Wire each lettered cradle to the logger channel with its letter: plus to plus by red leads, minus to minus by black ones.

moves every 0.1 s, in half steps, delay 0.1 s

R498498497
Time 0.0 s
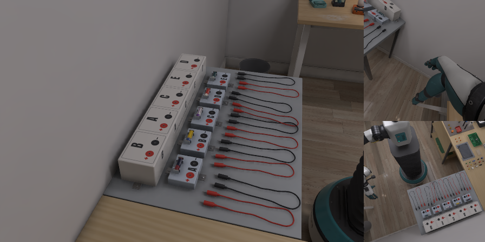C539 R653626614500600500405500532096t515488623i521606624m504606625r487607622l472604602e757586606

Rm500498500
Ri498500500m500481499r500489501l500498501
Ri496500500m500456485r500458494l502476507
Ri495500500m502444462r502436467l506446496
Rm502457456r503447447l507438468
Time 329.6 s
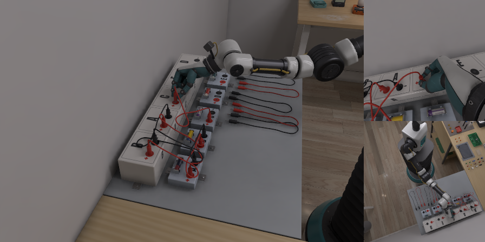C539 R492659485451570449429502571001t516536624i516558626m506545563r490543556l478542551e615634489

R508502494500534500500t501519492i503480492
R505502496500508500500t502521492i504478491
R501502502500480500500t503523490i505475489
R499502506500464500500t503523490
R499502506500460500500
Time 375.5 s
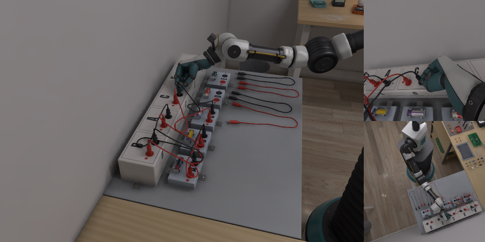C539 R495660497463568436414502551000t514542622i517555624m507543571r490540563l479539557e615634504

Rt502501500i500498500l500500501
Rt502495501i500504501m500500501r500501500l500500501
Rt502488502i499509501m499500502r500500502
Rt502486502i499511501l500500502
Rt501487502
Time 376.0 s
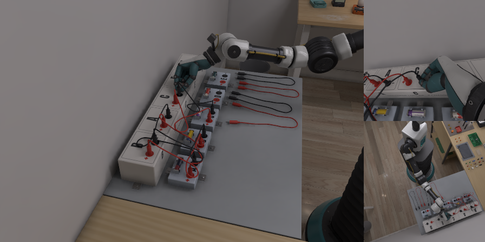C539 R495661497464568436414502551007t515531624i516563625m506543574r490541566l478539559e615634504

Rt500494500
Rt500498500
Rt500501500
Rt500501500
hold
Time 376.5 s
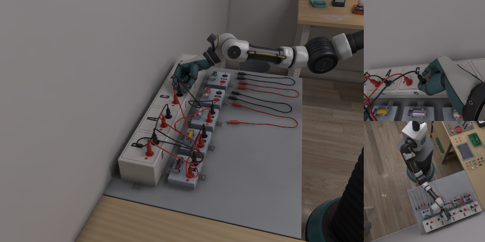C539 R495660497463568436414502551011t515528625i516565625m506543574r490541566l478539560e615634504

R503494498
R503490498
R502480496
R500468490
R502466489
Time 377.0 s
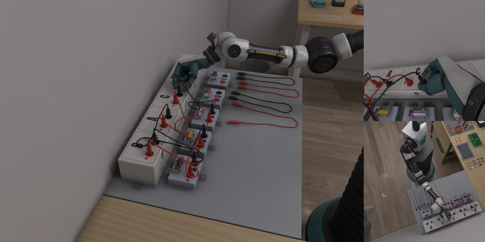C539 R495658496463568436414502551011t515528624i516565625m506543574r490541566l478539560e614633503

hold
hold
R502496499
hold
R503494498
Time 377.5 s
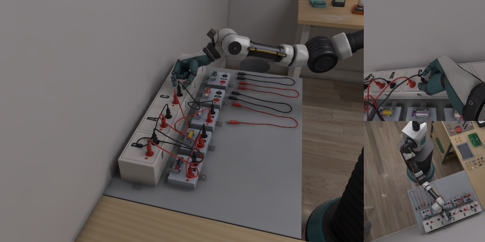C539 R495655495463568436414502551011t515528624i516565625m506543574r490541566l478539560e614633503

hold
Rt500505500i500496500
hold
Rt500505500i500496500
Rt500505500i500495500
Rt500504500
Rt499505500i500495500
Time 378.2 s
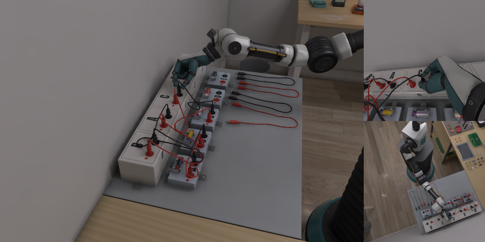C539 R495655495463568436414502551001t515535625i516559626m506543574r490541566l478539560e614633503

R503494500t500505500i501495500
Rt500505500i501495500
Rt501505498i501495498
R503496498t501512495i502488495m501500497r500500497l501500497
Rt502521492i503480492
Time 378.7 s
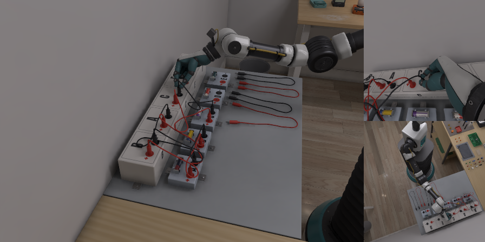C539 R495655496463568436414502551000t515538625i516556626m506543574r490541566l478539560e614633503

Ri503480492m500500497r500500497
Rm500500497r500500497l501501497
Rm500500497
Rm500500497r500500497
Rt502519492i499480491m500500497r500500497l500500498
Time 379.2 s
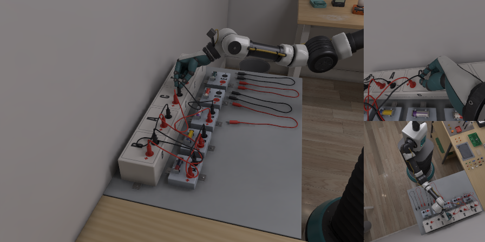C539 R495655495464568436414502551000t515540624i521555626m506543569r490541561l479540555e614633503

Rt503522490i500477489m500500497l500500498
R503500500t503524489i501475488m500500497r500501497l500500498
R505506504t504525489m500500497l500501498
R505516504500496500500t505528487i505472486m500501498
R505522504500492500500t505530485i506470484m500501498r499501499
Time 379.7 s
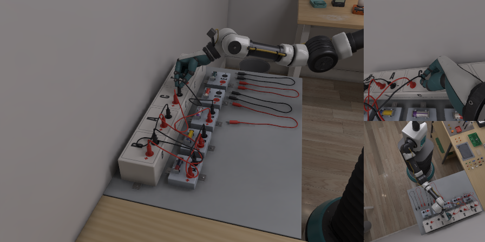C539 R495656496463567436414501551000t513540624i516554626m506544564r490541557l479541552e614632503

R504526502502488499500m500501499r499501499l500501499
R504528502500488497500t505531485m500501499
R506526501500500497500r500501499
R508522501500514497500
R508522501502514496500
